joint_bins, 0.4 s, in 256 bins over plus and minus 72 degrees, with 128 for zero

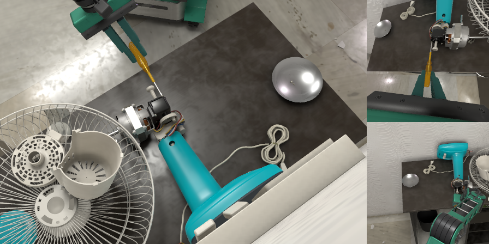R joints -7 40 -1 88 -31 36 -7, 947 176 56, 14 43 -89, 60 -75 -27, 17. Camera 1404 371 901, -34 -6 -94, -17 98 0

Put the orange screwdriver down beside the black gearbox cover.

89 119 111 148 182 102 107 0
